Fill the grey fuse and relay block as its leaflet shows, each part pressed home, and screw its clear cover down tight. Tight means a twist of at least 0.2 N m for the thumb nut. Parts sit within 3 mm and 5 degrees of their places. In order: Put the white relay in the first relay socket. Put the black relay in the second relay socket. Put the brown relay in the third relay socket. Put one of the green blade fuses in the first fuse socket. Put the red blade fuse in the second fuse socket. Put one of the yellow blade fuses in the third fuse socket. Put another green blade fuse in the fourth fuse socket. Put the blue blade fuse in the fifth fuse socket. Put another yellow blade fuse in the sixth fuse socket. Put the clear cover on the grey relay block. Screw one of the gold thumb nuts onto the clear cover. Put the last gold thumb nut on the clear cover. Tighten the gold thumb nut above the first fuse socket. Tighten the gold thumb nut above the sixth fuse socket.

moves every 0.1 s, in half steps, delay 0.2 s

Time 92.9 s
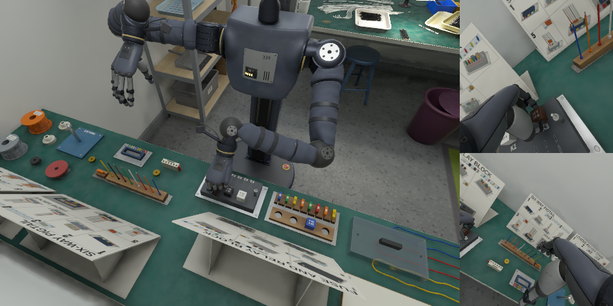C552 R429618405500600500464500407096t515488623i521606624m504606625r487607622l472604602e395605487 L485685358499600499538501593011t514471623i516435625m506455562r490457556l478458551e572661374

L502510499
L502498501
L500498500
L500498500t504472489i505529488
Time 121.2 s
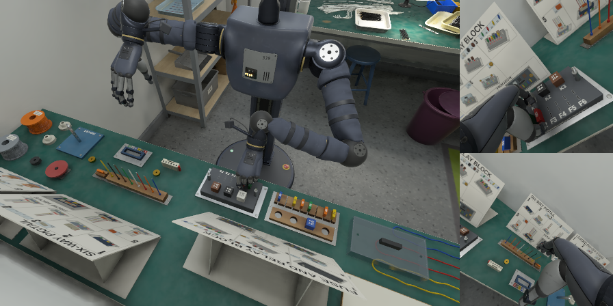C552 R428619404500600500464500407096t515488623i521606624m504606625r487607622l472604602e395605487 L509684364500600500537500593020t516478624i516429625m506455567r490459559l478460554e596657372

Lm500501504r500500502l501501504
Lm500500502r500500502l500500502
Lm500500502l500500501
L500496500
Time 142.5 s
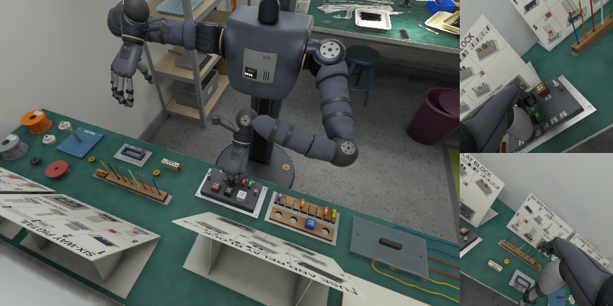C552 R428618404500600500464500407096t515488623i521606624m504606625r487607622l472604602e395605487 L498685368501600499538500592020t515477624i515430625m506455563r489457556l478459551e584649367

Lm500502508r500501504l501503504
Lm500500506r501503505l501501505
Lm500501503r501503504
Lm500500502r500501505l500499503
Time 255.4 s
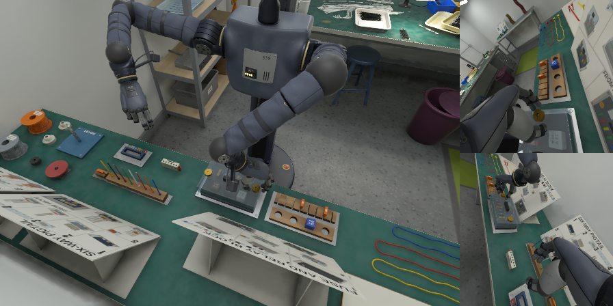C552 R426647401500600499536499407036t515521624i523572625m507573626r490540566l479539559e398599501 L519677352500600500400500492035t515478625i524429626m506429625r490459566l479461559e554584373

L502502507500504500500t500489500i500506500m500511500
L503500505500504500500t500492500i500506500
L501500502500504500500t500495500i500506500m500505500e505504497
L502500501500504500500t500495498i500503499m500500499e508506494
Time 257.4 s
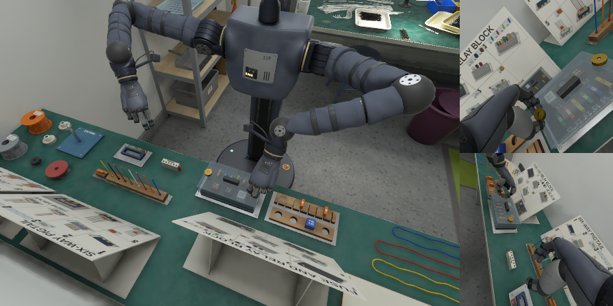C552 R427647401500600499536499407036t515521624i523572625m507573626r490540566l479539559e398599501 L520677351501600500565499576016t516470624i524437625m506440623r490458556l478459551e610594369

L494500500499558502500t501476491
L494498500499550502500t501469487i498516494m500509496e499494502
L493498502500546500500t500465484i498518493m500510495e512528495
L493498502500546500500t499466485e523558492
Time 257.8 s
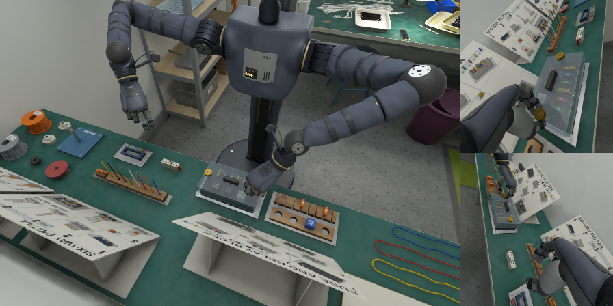C552 R427647401500600499536499407036t515521624i523572625m507573626r490540566l479539559e398599501 L520677351500600500593500537016t519470624i523436625m506442623r489458556l478459551e611590371

L493498502502554501500t499466485i498517494m500509496e524586488
L493498504502564501500t498467485m500508496e516596488
L495498505502572501500e497590487
L496498507502582501500t497469486i498516494m499506497
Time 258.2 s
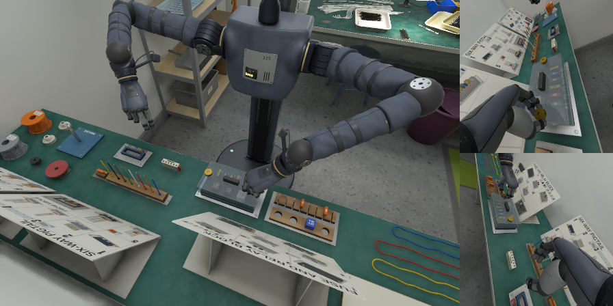C552 R427647401500600499536499407036t515521624i523572625m507573626r490540566l479539559e398599501 L519677350501600499600499500016t519470624i524436625m506443623r489458556l478459551e615606369

L495498509502592501500t495470487
L495498509502570501500t493471488m500503498
L495498509502532499500
Lt489472488m501501499
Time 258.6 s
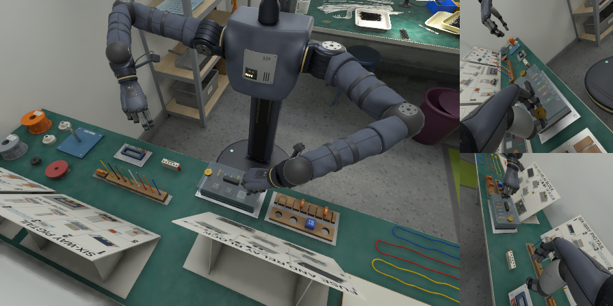C552 R427647401500600499536499407036t515521624i523572625m507573626r490540566l479539559e398599501 L519677350499600499583500444014t523469624i525435625m505445622r489458556l478459551e608617365

Lt499475490
Lt500479492i497515495m500499500
L499498510501504498500t500491497i499506498m500499500
L499498510501506498500t500501500i500499500
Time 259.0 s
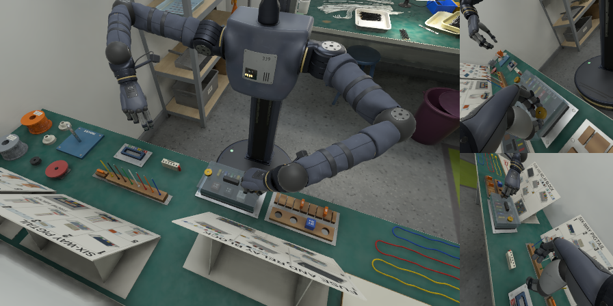C552 R426647401500600500536500407036t515521624i523572625m507573626r490540566l479539559e398599501 L518677350499600500579500439012t514467623i525435625m506446622r489458556l478459551e607617365

L499498510501506498500t500502500i500498500m500498500
L501498511502506499500t500502500i500497500m500496500
L506498510502502499500t500502500i500496500m500494501
L506498510502494499500t500506500i500495500m501487502r500500503l500500502
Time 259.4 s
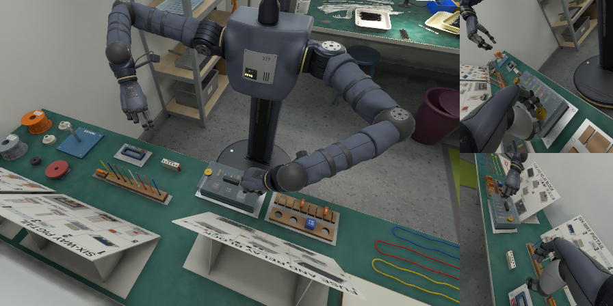C552 R426647401500600500536499407036t515521624i523572625m507573626r490540566l479539559e398599501 L518677350499600499577500436017t514471624i525433625m505446621r489458556l478459551e606618364

L506498510501466498500t501506500i499499500m501483503r500501504l500501503
L504500507501432498500i499500500m502484503r501503504l501502506e549482517
L503500503500418500500t501501501m501495502r500501505l501502505e552464522
L502500501500420500500m500501501r500501505l500500503
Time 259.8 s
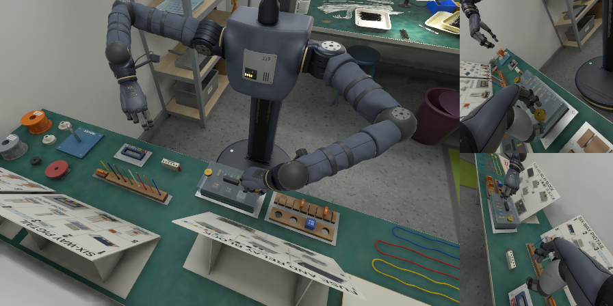C552 R426647401500600499536499407036t515521624i523572625m507573626r490540566l479539559e398599501 L519677351500600499588499452031t514476624i524429625m506431624r490458559l478459553e612616367

L499500502500426500500r500500504l500500502e523454515
L498500501500434500500l500500502
L499500502500438500500r500500502
L500500500499452502500t500494500i500507500m500507500r500500501e503498503
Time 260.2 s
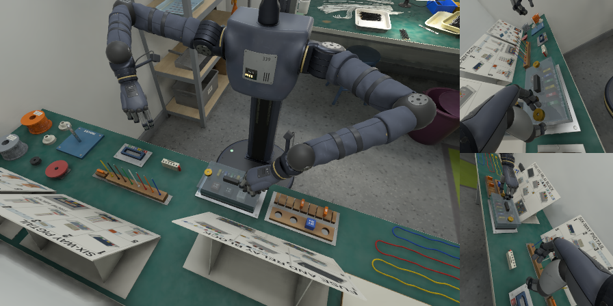C552 R426647401500600499536499407036t515521624i523572625m507573626r490540566l479539559e398599501 L519677352501600500599499514032t515476625i524430625m506430625r490460565l478461558e617606370

L498498493i500510500m500510500
L500500492i500504500m500505500
L500498494500504500500t500500499i500504500m500504500
L499500498t501485496i499505498m500504498r500500499l501500499
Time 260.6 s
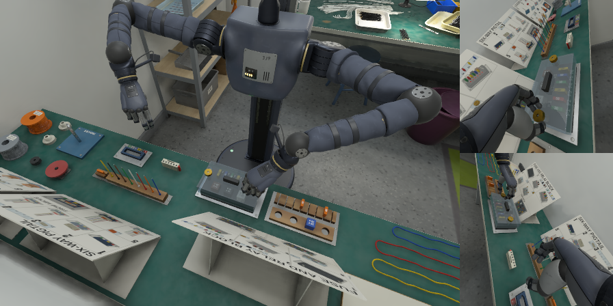C552 R427647401500600499536499407036t515521624i523572625m507573626r490540566l479539559e398599501 L519677351500600500594500534022t515474625i524437625m506437625r490460566l478461559e618606370

L498500499500504500500t503470489i498513495m499511494r500500497l501500497
L500500500500516500500t505459481i497518492m499515491
L498500501500540500500t506461482m499513493r500500497
L494498500500558500500i496520492m499513494r500500497l501500498e492538492
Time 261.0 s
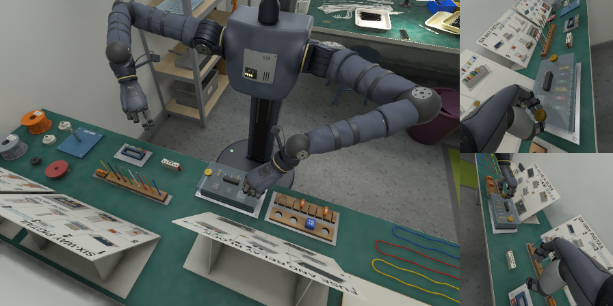C552 R427647401500600499536499407036t515521624i523572625m507573626r490540566l479539559e398599501 L519677351500600500595500530016t514471624i524438625m506441623r490460564l479461557e618606370

L493498504500572500500i496521492m500511496l501499498e487568488
L494498507502582501500t503464483m500506498r500500497l500500498
L494498509502588501500t499466484m501502499r500500497l500500498
L493500511502588501500t495469487i499519494m500499500l500500498
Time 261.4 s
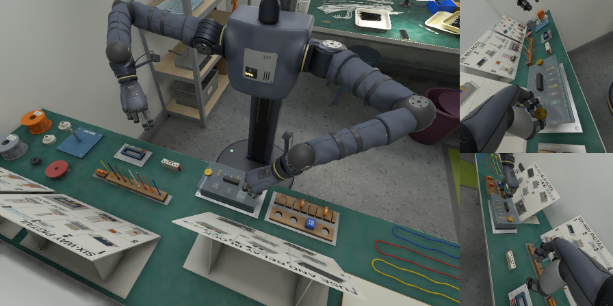C552 R427647401500600500536500407036t515521624i523572625m507573626r490540566l479539559e398599501 L519677350500600499599499486012t520469624i522435625m505448621r490460561l479460555e615616368

L494498513502564501500t490473489i500517494m501496501r500499498l500499498
L497498512502530501500t487476491i500516495m501494503r500499498l500499498
Lt485479492i499515495m501493503
Lt483481493i498513496m501491504r500499499l500499499
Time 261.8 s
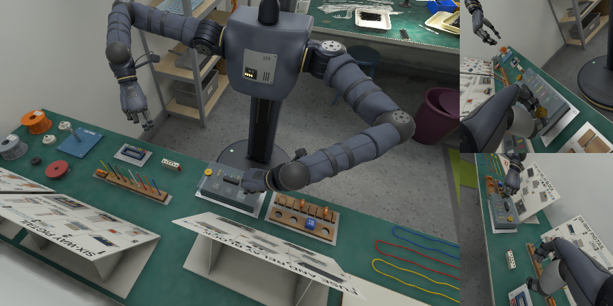C552 R426647401500600500536499407036t515521624i523572625m507573626r490540566l479539559e398599501 L518677350500600500580500440012t526469624i524434626m505449621r490460558l479460552e607621365

Lt491484495i498511497
L499500510500504500500t506495499i499504499m500501500
L502500507501506498500t515505502i500497501m499507497r500501500l500501500
L504500507501506498500t514506502i501495501m499505497
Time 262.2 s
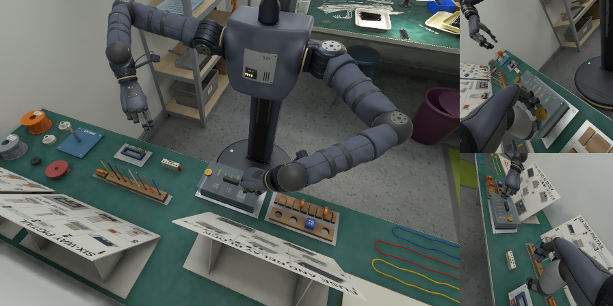C552 R426647401500600500536499407036t515521624i523572625m507573626r490540566l479539559e398599501 L518677351499600500579500438011t508465622i524436625m506441624r490459557l478458551e606621365

L506500508t513506501i501495500m500501498
L508500508t509504500i500495500m500497500
L506500508t504507500i500492500m500486502r500501502l500500502
L506500508502500501500t499508500i499496500m501482503r499499505l501501503
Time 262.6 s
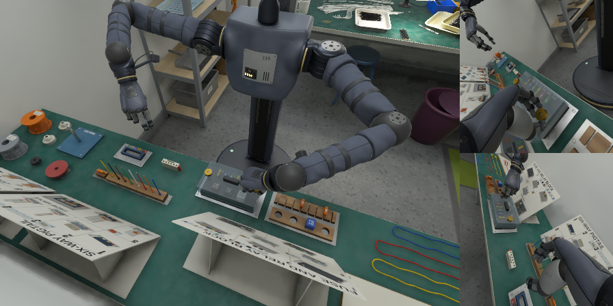C552 R426647401500600500536499407036t515521624i523572625m507573626r490540566l479539559e398599501 L518677351500600499577500436020t520473624i525431626m505445621r491460557l478460551e606621365

Lt496505500m501479503r500500505l501502504
Lt495501500i499501499m501491502r500500504l501501505
Lt496499500m500499501r500501503
Li500501500m500503501l500500503
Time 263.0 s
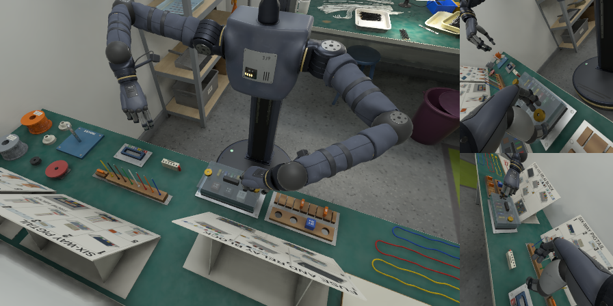C552 R427647402500600499536499407036t515521624i523572625m507573626r490540566l479539559e398599501 L519677352500600500577500436039t519480624i524426626m506426624r490460561l479461555e607621365

Lt498499500r500500502
Ll500500502
L502482501r500499502
L500456500t500499500i500501500m500501500e501474498
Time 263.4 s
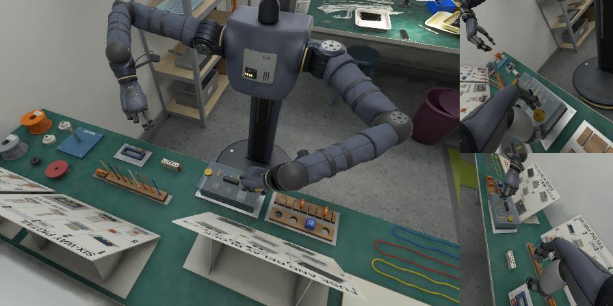C552 R426647401500600499536499407036t515521624i523572625m507573626r490540566l479539559e398599501 L519677352500600500577500436036t515479624i524428626m506427625r490460565l479461559e607621365

L491440504500498500500
L477440510
L469458514500488500500
L470482513500474500500
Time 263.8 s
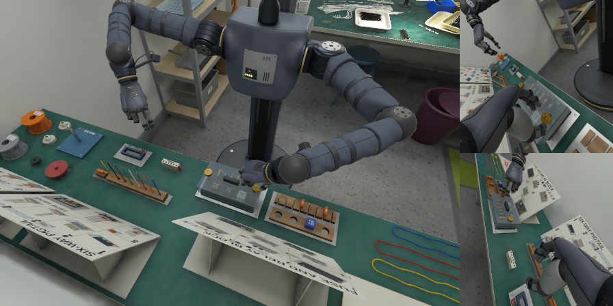C552 R427647401500600499536499407036t515521624i523572625m507573626r490540566l479539559e398599501 L517666353500600500578500437035t515478624i524429626m506428625r490460566l479461560e606616364

L465496513500466500500
L456498517500464500500
L448500523500464500500e483480495
Re500498500 L446500525500464500500e477472494
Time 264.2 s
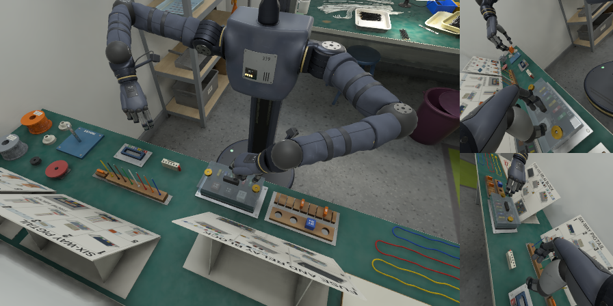C552 R427647401500600499536499407036t515521624i523572625m507573626r490540566l479539559e398599501 L509664356500600500590500457034t515478624i524429626m506428625r490460566l479461560e604613364

L444500522499464502500e470468496
L447500521499464502500e464472496
L447498521500464500500
L446500523500464500500
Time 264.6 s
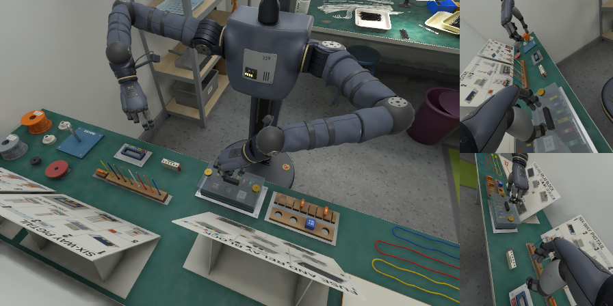C552 R426647401500600499536499407036t515521624i523572625m507573626r490540566l479539559e398599501 L496664361500600500598500482034t515478624i524429626m506428625r490460566l479461560e598607363

L446500523500464500500
L448500523500464500500
L458500518499468502500
L468504512499472502500
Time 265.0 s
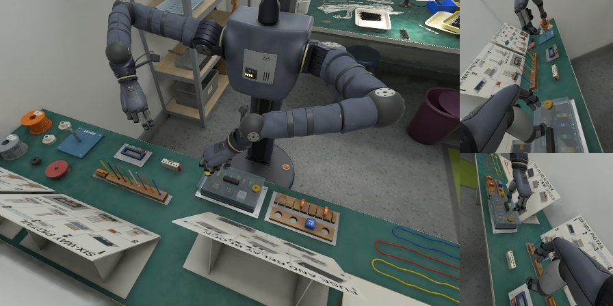C552 R426647401500600499536499407036t515521624i523572625m507573626r490540566l479539559e398599501 L483664366501600500599499512034t515478624i524429626m506428625r490460566l479461560e587599363

L477516510500480500500e466488501
L481532509e471502498
L488530505
L496520501
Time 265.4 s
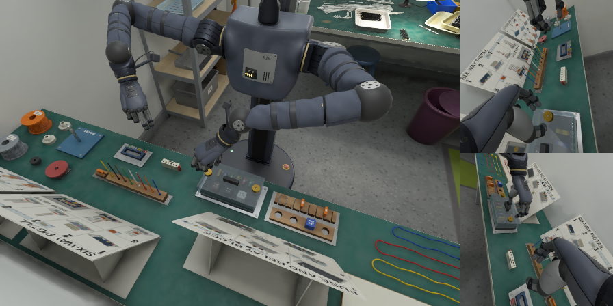C552 R426647401500600499536499407036t515521624i523572625m507573626r490540566l479539559e398599501 L479667368500600500597500524034t515478624i524429626m506428625r490460566l479461560e579597363

L500506500
hold
hold
hold
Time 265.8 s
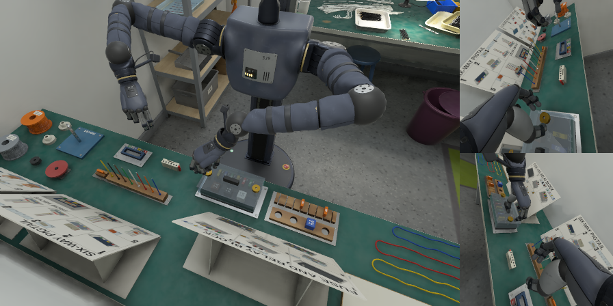C552 R427647401500600499536499407036t515521624i523572625m507573626r490540566l479539559e398599501 L478670368500600500597500524034t515478624i524429626m506428625r490460566l479461560e578598363

hold
L500516500
L502530501
L502532501
L500526500
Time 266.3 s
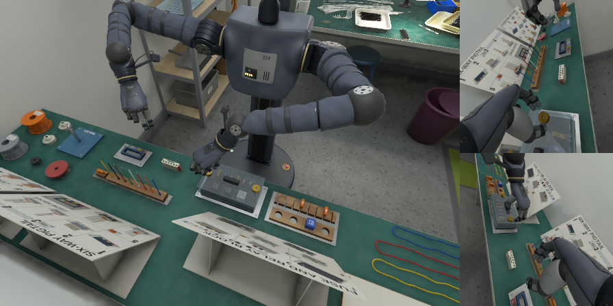C552 R426647401500600499536499407036t515521624i523572625m507573626r490540566l479539559e398599501 L478673368500600500597500523034t515478624i524429626m506428625r490460566l479461560e578600362

L499516502
L500506500
hold
hold
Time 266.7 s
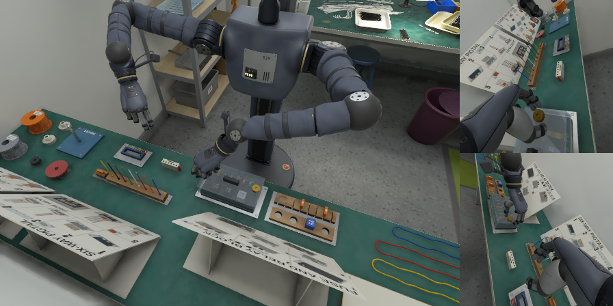C552 R426647401500600499536499407036t515521624i523572625m507573626r490540566l479539559e398599501 L478677368500600500597500523034t515478624i524429626m506428625r490460566l479461560e577603362

L499498496500502500500t500497500i500505500m500504500
L498498493500504500500t500489500i500511500m500511500
L499500496500504500500t500491499i500505499m500505499r500500499l500500499
L500500500500504500500t500501500i500503500m500503500r499500500l501500500
L500500500499504502500t500496499i500504499m500502499
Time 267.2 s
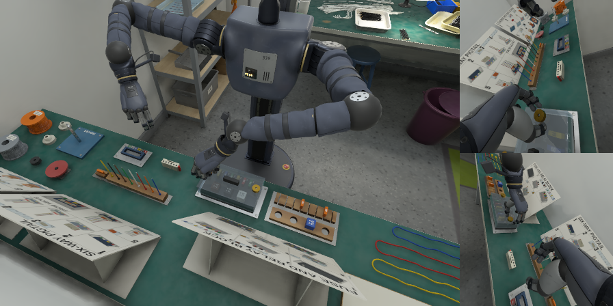C552 R426647401500600499536499407036t515521624i523572625m507573626r490540566l479539559e398599501 L478677367500600500598500522023t515473625i524435626m506435626r490460566l479461560e577603362

L498500499500508500500t501481495i498513497m500510497r500500499l500500498
L500502500500528500500t503465487i497518494m499516493r500500497l500500497
L498500499500550500500t504460482i497521492m499516492
L498500501500562500500r500500497l501499497e506556493
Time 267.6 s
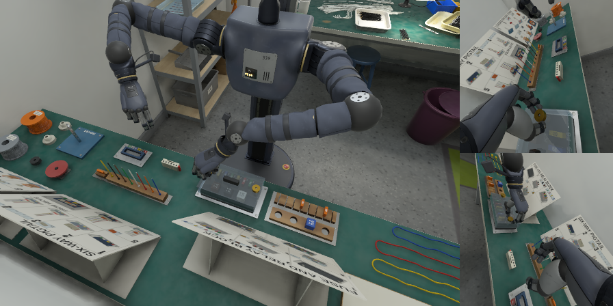C552 R426647401500600499536499407036t515521624i523572625m507573626r490540566l479539559e398599501 L478677367500600500599500511018t516472624i523437626m506441624r490460564l479461558e578604362

L496500501500570500500i497522491r500500497e498594493
L496500501502574501500t502464483i496520492m500513494l501499498
L495500503502580501500t501467486i495518493m501511495r500499497l500500498
L495500505499582502500t499471488i495516494m501509496l500500498
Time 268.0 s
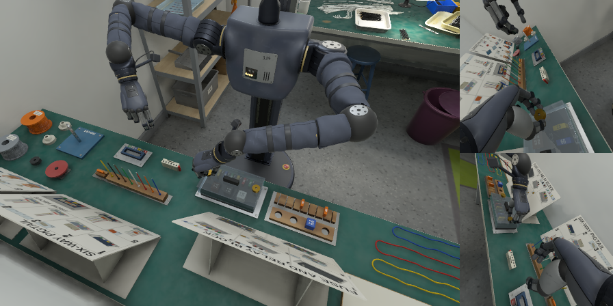C552 R427647401500600499536499407036t515521624i523572625m507573626r490540566l479539559e398600501 L478677367501600500595499468015t518470624i526438625m505442623r490460561l479460555e577619361

L497498505499556502500t497474490i496514495m501507497r500499497l500500498
Lt494477492i497513496m500505498l500499498
Lt492480493i497512496m500503499r500499498
Lt491481494i497512496m500502499l500499499
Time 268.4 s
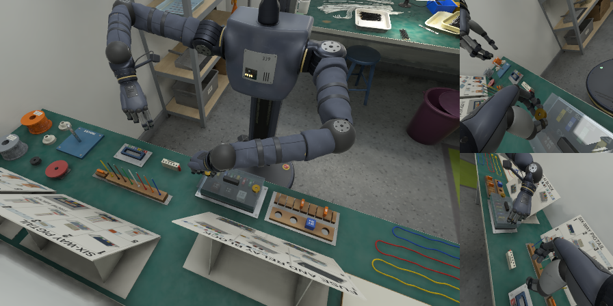C552 R426647401500600500536499407036t515521624i523572625m507573626r490540566l479539559e398599501 L477677367500600500571500430016t522471624i525437626m506443623r490459558l479460553e570625362

Lt494486496i498510497
L498500506501504498500t498494499i499504499m500501500
L499500504501506498500t501500500i500499500m500499500r500501501
L501500504500506500500t501501500i500498500m500498500
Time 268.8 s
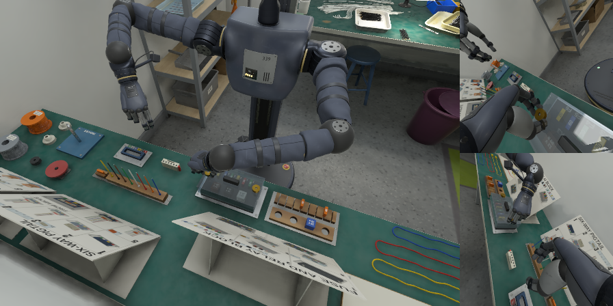C552 R426647401500600499536499407036t515521624i523572625m507573626r490540566l479539559e398599501 L477677367500600500570500429018t520472625i524437626m505442624r490458557l478459551e569625362

L505500505500504500500t501502499i500497500m500496500
Lt500503499i500496500m500495500
L506500502500498500500t497507500i500492500m501488501r500500503l501502504
L504500501t496505500m501489501r500501504l500501503
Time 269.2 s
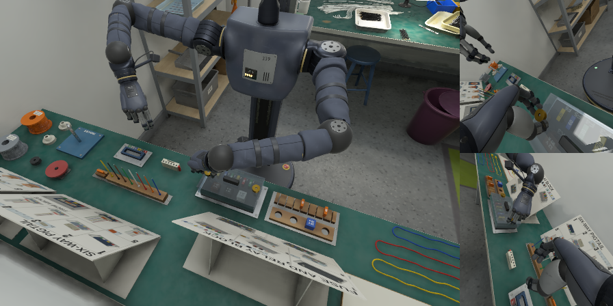C552 R426647401500600499536499407036t515521624i523572625m507573626r490540566l479539559e398599501 L478677368500600500568500427023t521475624i524434626m505439624r490459558l478459552e569625362

Lt495502500i499496499l501502503
Lr500502503l500501504
Lr500500502
Lr500500502
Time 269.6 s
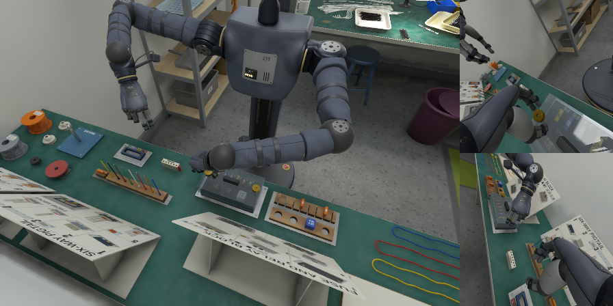C552 R426647401500600499536499407036t515521624i523572625m507573626r490540566l479539559e398599501 L478677368500600500569500428037t517479624i524427625m506428625r490460561l479461555e570625362

Lt499500500r500500502l501500502
L500496500r500500502
L500474500l500500501
L502448501r500499501e501472498
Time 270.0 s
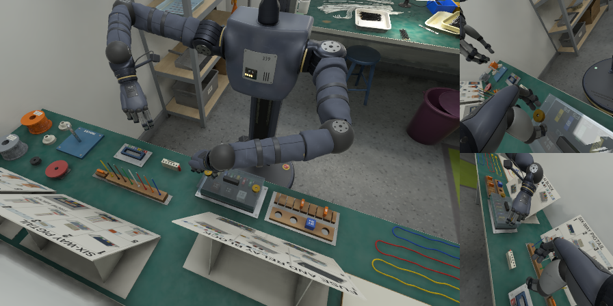C552 R426647401500600499536499407036t515521624i523572625m507573626r490540566l479539559e398599501 L478677368500600500569500428037t515479624i523427625m506427625r490461565l479461559e570625362

L515434498e516458496
L530432496500498500500t500504500i500496500m500496500
L541450494501486498500t500512500i500488500m500488500
L545466494500472500500t500516500i500484500m500484500
